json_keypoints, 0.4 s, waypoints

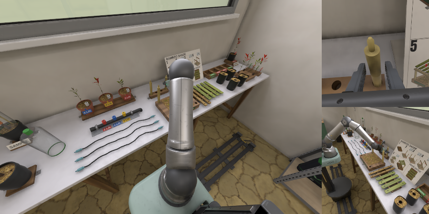R 672 -366 103, 83 -1 -56, -1 -100 0, 35. Base. Camera 1 108 661, 58 -36 -73, -53 -85 0
{"arm": {"points": [572.8, -364.8, 170.0, 672.6, -338.2, 102.9, 672.0, -393.7, 102.9]}, "base": [0.0, 0.0, 0.000]}

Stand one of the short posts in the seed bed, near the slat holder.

{"arm": {"points": [574.7, -364.8, 170.3, 673.8, -351.0, 102.2, 673.3, -381.5, 102.2]}}
